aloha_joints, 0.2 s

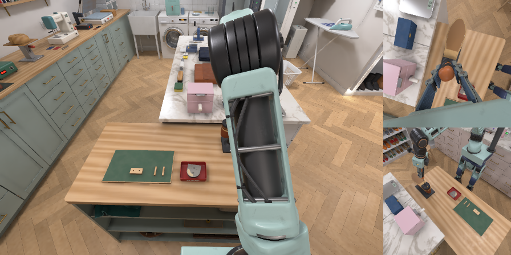R joints -20 37 -32 75 8 63 52, 638 -60 334, 14 -22 -97, -86 -50 -1, 32. Torso joints 445. Base. Camera 1 137 765, 72 1 -69, 2 -100 0
[-0.350, 0.642, -0.564, 1.307, 0.132, 1.107, 0.906, 0.23, 0.445, 0.000, 0.000, 0.000]

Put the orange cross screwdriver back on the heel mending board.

[-0.347, 0.635, -0.554, 1.325, 0.123, 1.084, 0.863, 0.00, 0.445, 0.000, 0.000, 0.000]
